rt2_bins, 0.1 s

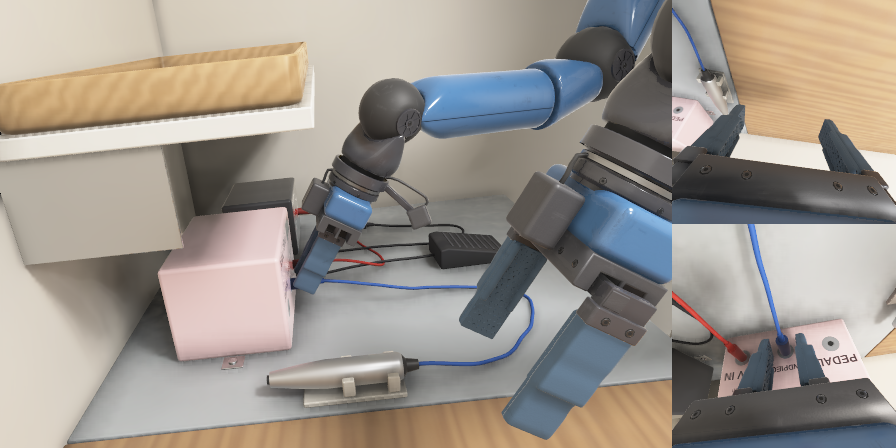R 677 10 51, 53 2 -85, -3 100 1, 30. L 529 320 124, 53 0 -85, 0 100 0, 94. Camera 626 612 336, 1 -94 -35, -99 2 -10

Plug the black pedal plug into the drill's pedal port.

0 121 126 136 128 128 125 173 128 128 128 128 128 128 0
